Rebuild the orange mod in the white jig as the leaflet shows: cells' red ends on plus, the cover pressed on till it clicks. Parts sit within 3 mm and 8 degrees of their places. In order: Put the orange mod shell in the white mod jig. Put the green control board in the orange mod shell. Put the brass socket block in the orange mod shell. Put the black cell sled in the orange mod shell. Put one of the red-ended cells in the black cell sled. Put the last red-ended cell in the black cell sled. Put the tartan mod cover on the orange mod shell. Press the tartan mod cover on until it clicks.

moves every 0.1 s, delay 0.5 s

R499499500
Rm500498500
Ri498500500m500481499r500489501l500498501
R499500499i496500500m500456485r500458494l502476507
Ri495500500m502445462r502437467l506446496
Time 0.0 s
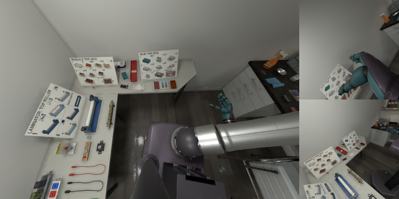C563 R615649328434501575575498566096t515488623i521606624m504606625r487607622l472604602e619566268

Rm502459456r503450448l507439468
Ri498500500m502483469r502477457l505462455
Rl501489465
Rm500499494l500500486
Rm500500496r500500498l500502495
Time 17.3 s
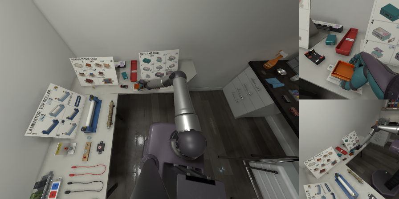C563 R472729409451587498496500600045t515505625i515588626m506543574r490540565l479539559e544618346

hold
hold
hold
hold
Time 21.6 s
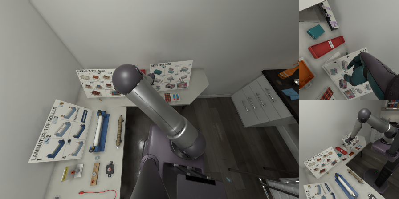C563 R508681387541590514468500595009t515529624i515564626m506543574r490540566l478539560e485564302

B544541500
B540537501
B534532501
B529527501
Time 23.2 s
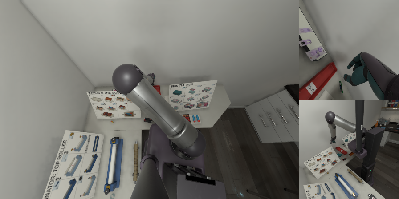C563 R508681387541590514468500595009t515529624i515564626m506543574r490540566l478539560e485564302

Re495504497
hold
Re491507495
hold
R505499500500501500500
R514500502500504499500
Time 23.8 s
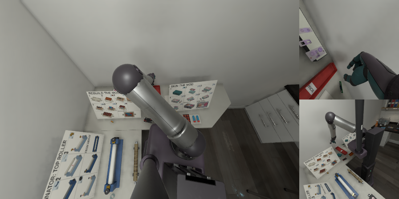C563 R508681387541590514468500595009t515529624i515564626m506543574r490540566l478539560e485564302

R526503506500508498500
R537508509501512497500
R545514512502516496500
R550524514502519495500
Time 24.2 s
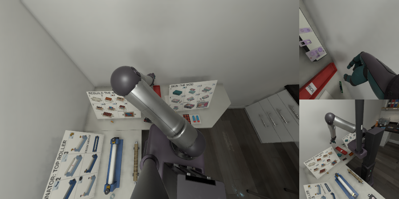C563 R508681387541590514468500595009t515529624i515564626m506543574r490540566l478539560e483565301

R551532516502520493500
R549540516503521492500
R545546516503520492500e483588513
R542550515503520492500
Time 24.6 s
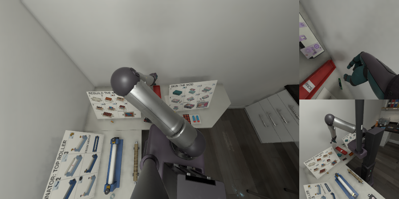C563 R516683389544589510476500597009t515529624i515564626m506543574r490540566l478539560e482571304

R541551514503519491500
R542552514503518491500
R543548513503516492500
R546541512503514495500
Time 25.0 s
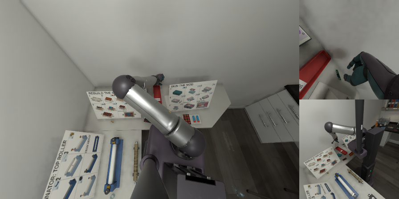C563 R532694394552586501499499600009t515529624i515564626m506543574r490540566l478539560e475593309

R548530511504510497500e528542520
R545517509504506500500
R537509507504502501500
R525505505503500502500
